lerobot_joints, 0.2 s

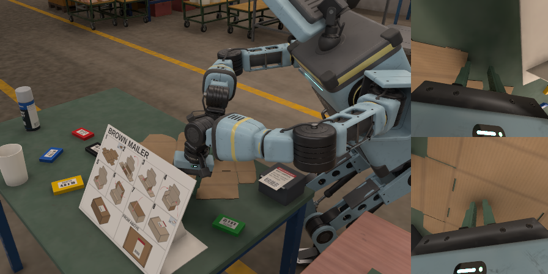R joints 119 9 -90 86 78 -77 52, 547 55 17, 15 18 -97, 44 -89 -10, 15. L joints 128 39 -101 85 -93 69 -46, 642 229 18, 21 -7 -98, 98 -4 21, 38. Torso joints 266. Base. Camera 712 1143 727, -12 -86 -50, -99 14 0
{"right_j1.pos": 119.3, "right_j2.pos": 9.2, "right_j3.pos": -89.6, "right_j4.pos": 86.1, "right_j5.pos": 77.9, "right_j6.pos": -76.7, "right_j7.pos": 52.0, "right_grip.pos": 14, "left_j1.pos": 127.8, "left_j2.pos": 39.0, "left_j3.pos": -100.9, "left_j4.pos": 84.6, "left_j5.pos": -93.4, "left_j6.pos": 69.3, "left_j7.pos": -45.8, "left_grip.pos": 35, "t1.pos": 265.7, "forward.pos": 0.0, "left.pos": 0.0, "turn_left.pos": 0.0}

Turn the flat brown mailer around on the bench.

{"right_j1.pos": 119.0, "right_j2.pos": 9.2, "right_j3.pos": -89.9, "right_j4.pos": 85.8, "right_j5.pos": 77.7, "right_j6.pos": -76.4, "right_j7.pos": 51.8, "right_grip.pos": 14, "left_j1.pos": 127.5, "left_j2.pos": 40.0, "left_j3.pos": -101.1, "left_j4.pos": 85.7, "left_j5.pos": -92.4, "left_j6.pos": 70.4, "left_j7.pos": -43.9, "left_grip.pos": 36, "t1.pos": 265.5, "forward.pos": 0.0, "left.pos": 0.0, "turn_left.pos": 0.0}
